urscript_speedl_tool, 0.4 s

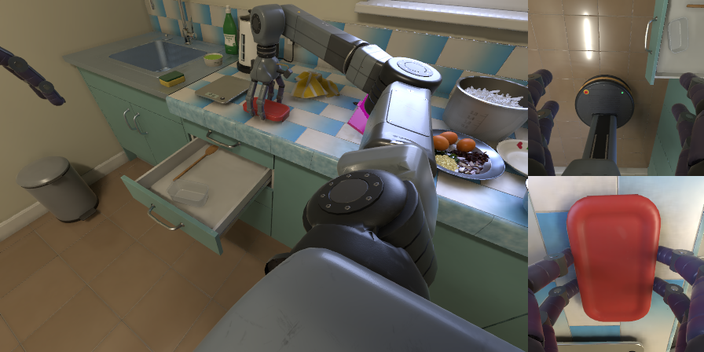R 8 419 768, 0 100 0, -54 1 -84, 91, tips 22 -56 176, 22 54 176, -22 54 176, -22 -56 176. L -419 179 302, 0 100 0, 54 0 84, 151, tips 22 88 176, 22 -88 176, -22 -88 176, -22 88 176. Camera 747, 0 71 70, 100 0 0

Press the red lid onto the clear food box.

speedl(in_tool([-0.008, 0.012, -0.047, 0.00, 0.00, 0.00]), a=5) # right
rq_move(127) # right
set_thumb([0.000, -0.005, 0.000]) # right
set_index([0.000, 0.005, 0.002]) # right
set_middle([0.000, 0.008, 0.003]) # right
set_ring([0.000, -0.008, 0.003]) # right
speedl(in_tool([0.000, 0.000, 0.000, 0.00, 0.00, 0.00]), a=5) # left
rq_move(0) # left
set_thumb([0.000, 0.000, 0.000]) # left
set_index([0.000, 0.000, 0.000]) # left
set_middle([0.000, 0.000, 0.000]) # left
set_ring([0.000, 0.000, 0.000]) # left
